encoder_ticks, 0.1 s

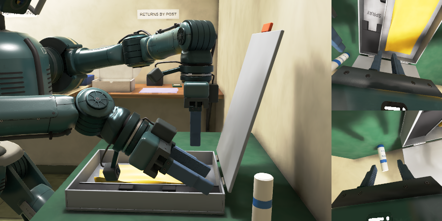R joints 84 49 -89 100 -139 41 -126, 639 -172 100, 81 28 -51, -32 95 0, 58. L joints 99 -6 -90 38 96 -96 63, 579 -21 120, 0 -1 -100, -31 95 -1, 26. Torso joints 253. Base. Camera 777 -673 314, -37 91 -20, 93 38 0
3003,2606,1031,3186,470,2517,616,58,3169,1980,1027,2486,3139,958,2764,26,253,0,0,2048

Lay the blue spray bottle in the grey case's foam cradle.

2972,2602,1049,3151,403,2460,641,58,3176,1976,1029,2477,3143,951,2759,26,253,0,0,2048
